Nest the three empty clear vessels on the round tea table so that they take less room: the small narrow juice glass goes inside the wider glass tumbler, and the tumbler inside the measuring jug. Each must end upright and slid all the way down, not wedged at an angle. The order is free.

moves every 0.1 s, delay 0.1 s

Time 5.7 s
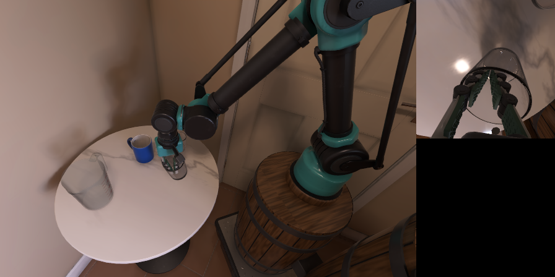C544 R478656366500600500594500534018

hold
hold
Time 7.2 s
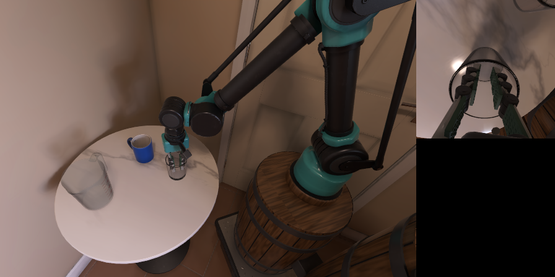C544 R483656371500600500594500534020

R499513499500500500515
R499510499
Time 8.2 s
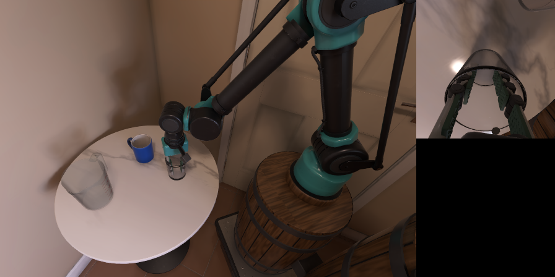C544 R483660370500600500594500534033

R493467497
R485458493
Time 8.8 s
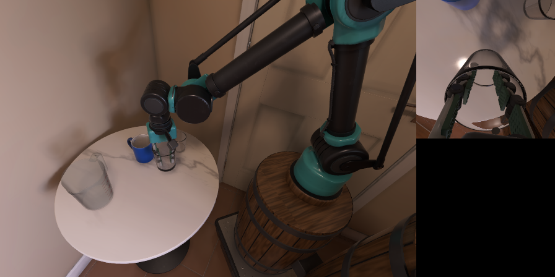C544 R472639366501600500594499534034

R458469482
R456472482
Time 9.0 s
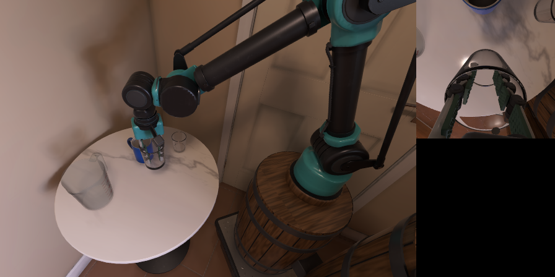C544 R463632362501600500594499535034

R455474481
R454476480
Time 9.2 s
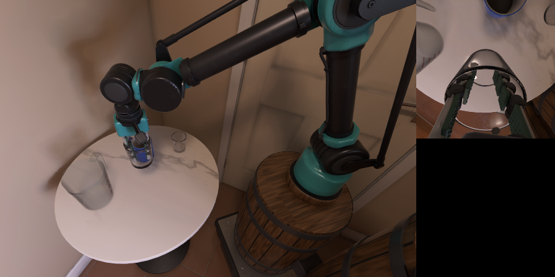C544 R454626358501600500594499534034

R453479480
R452481480
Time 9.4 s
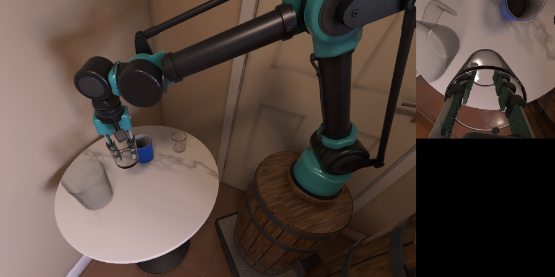C544 R444621353501600500594499534034

R452486479
R453492479
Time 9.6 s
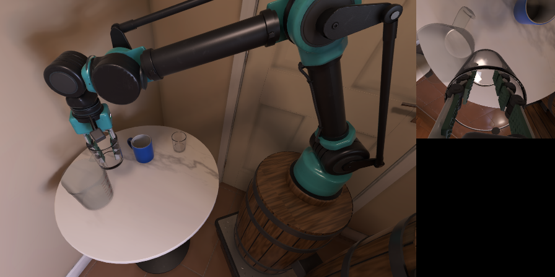C544 R433617349501600500594499534034

R461503484
R473511489
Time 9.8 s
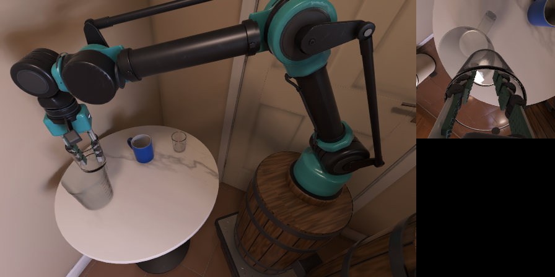C544 R423615344501600500594499535034

R487509494
hold
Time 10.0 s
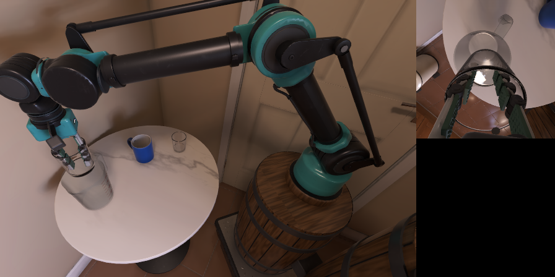C544 R417618341501600500594499534034

R501498500
hold
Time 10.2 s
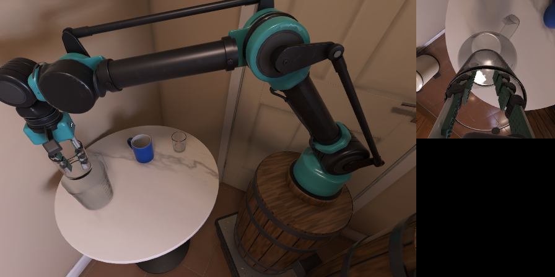C544 R416619341501600500594499534034

hold
hold
hold
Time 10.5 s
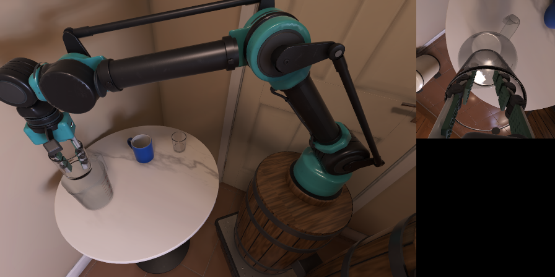C544 R416619341500600500594500535034

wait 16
R501510501
R502523502
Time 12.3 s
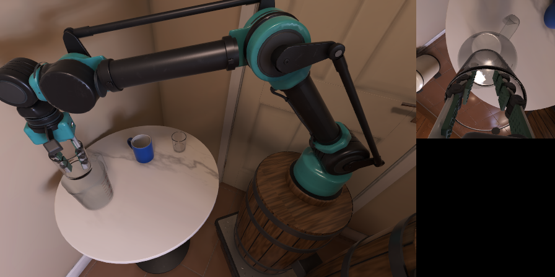C544 R416619341500600500594500535034

R502534501
R502538500
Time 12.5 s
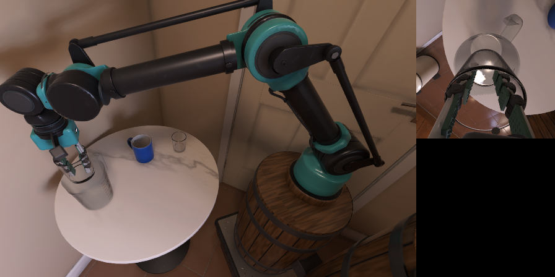C544 R416626341500600500594500534034

R501541500
R501541500
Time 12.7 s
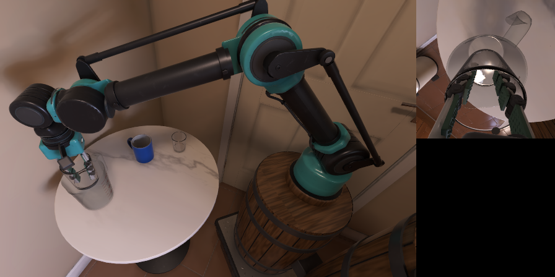C544 R416636341500600500594500534034

R501541500
R501539499
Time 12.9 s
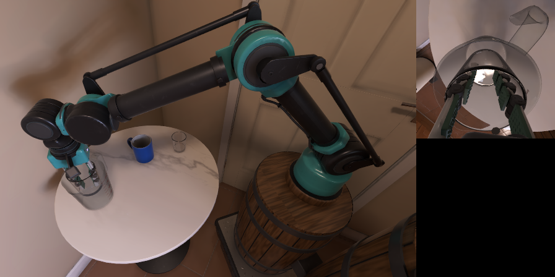C544 R416645342500600500594500534034

R501531499
R501521500500500500490
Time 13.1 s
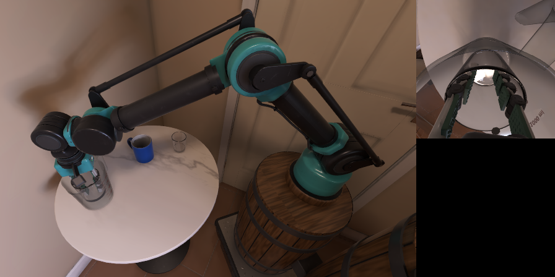C544 R416654341500600500594500534034

R501512500500500500490
R501505500500500500490
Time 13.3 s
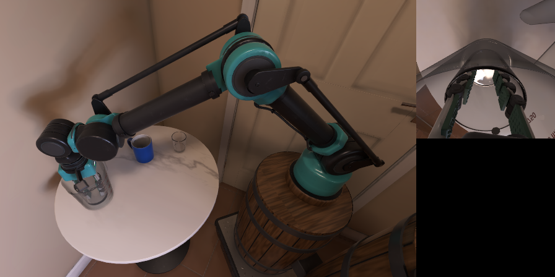C544 R416658342500600500594500534034

hold
hold
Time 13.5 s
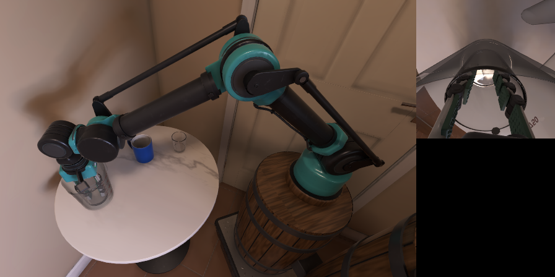C544 R416659341500600500594500534032

R500499500500500500487
hold
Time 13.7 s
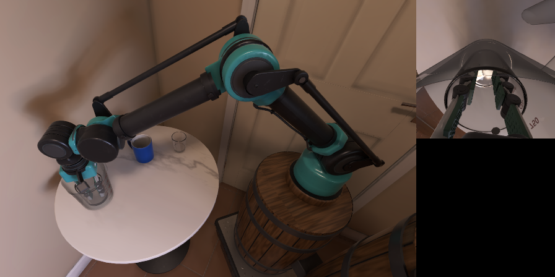C544 R416659341500600500594500534025

hold
hold
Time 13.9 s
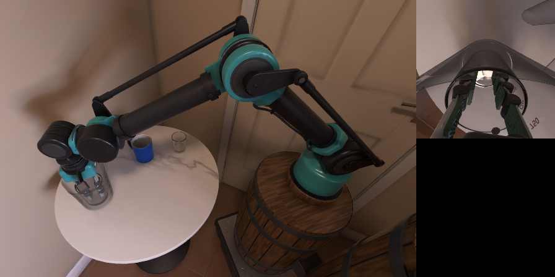C544 R416659342500600500594500534025

hold
hold
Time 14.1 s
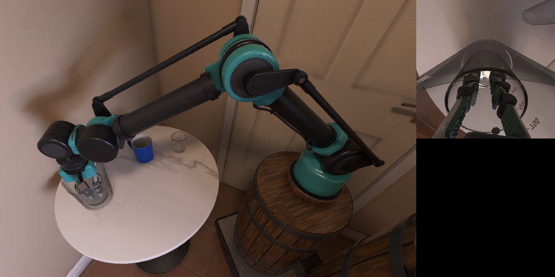C544 R416659342500600500594500534016

hold
R501483499500500500484
R501466499
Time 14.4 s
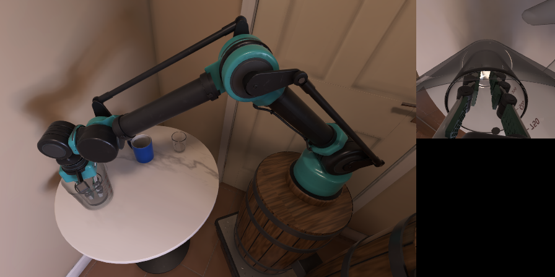C544 R416659342500600500594500534016

R502454500
R501449500
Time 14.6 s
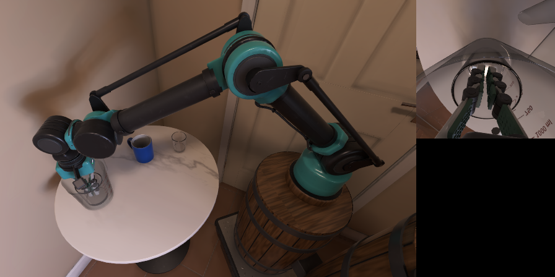C544 R416653341501600500594500534000

R501446500
R502447501
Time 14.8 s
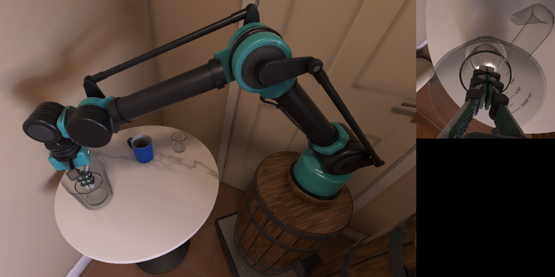C544 R416642341501600500594499534000

R510453508
R519462517
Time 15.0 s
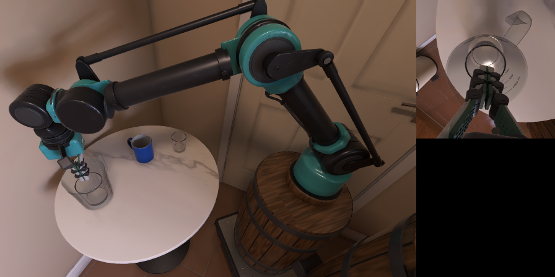C544 R416631342501600500594499534000

R530476526
R537489533
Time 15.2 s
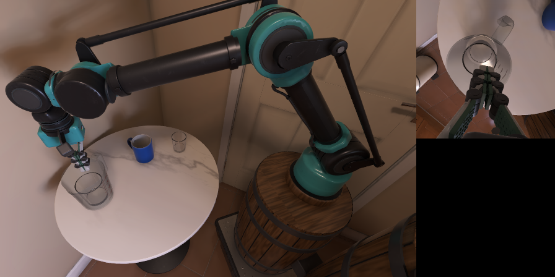C544 R420623345501600500594500534000

R540498535
R539501536
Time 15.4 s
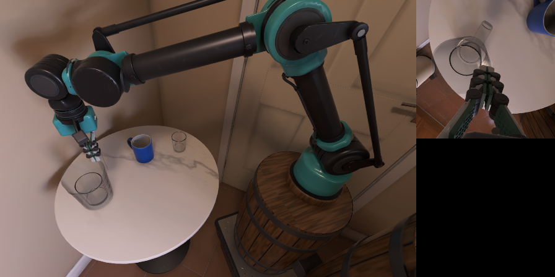C544 R427620352500600500594500534000

R539503535
R540505536
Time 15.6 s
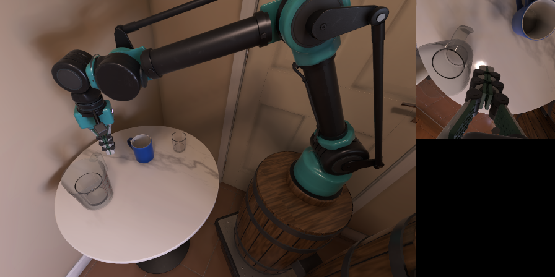C544 R435621360500600499594500534000

R540507535
R539507535
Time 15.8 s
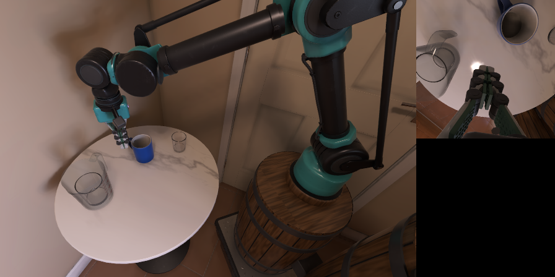C544 R443622368500600499594500535000

R539508534
R539510535
